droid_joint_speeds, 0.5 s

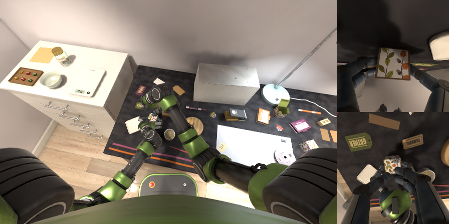R joints -32 14 93 26 -76 139, 499 94 115, 0 0 -100, -28 -96 0, 8, tips 0 -13 146, 12 12 147, -12 12 147. L joints -32 -14 97 -59 -64 -38, 498 94 26, 71 -21 -67, 29 96 0, 49, tips 0 34 132, 12 -33 133, -12 -33 133. Torso joints 637. Base. Head 0 62. Camera 97 1 874, 47 0 -88, 0 -100 0

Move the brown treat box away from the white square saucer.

[0.00, 0.00, 0.00, 0.00, 0.00, 0.00, 0.10, 0.000, -0.111, 0.004, 0.000, 0.116, 0.002, 0.000, 0.104, 0.006, 0.00, 0.00, 0.00, 0.00, 0.00, 0.00, 0.73, 0.000, 0.000, 0.000, 0.000, 0.000, 0.000, 0.000, 0.000, 0.000, 0.000, 0.000, 0.000, 0.000, 0.00, 0.00]
